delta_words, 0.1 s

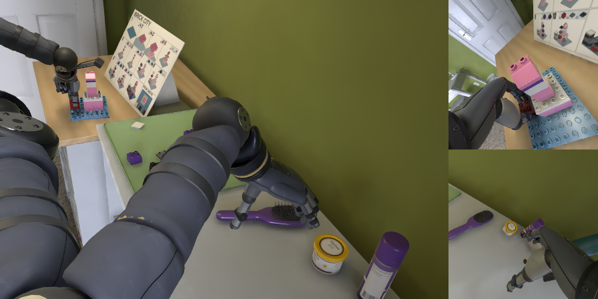R 114 441 465, 0 100 0, 96 0 28, 96, tips 15 -12 123, 21 106 124, 4 106 125, -13 107 122, -28 104 102. L -471 658 1218, 0 100 0, 41 0 -91, 25, tips 15 -27 124, 23 -67 125, 6 -68 125, -10 -43 56, -22 -42 51. Base. Camera 1492, 5 56 83, 100 -9 0

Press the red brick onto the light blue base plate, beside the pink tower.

R right 0 L left 1 down 1 near 1 cw 1 close 15t506461482i498521493m500519492r500501500l501501501 B500500500
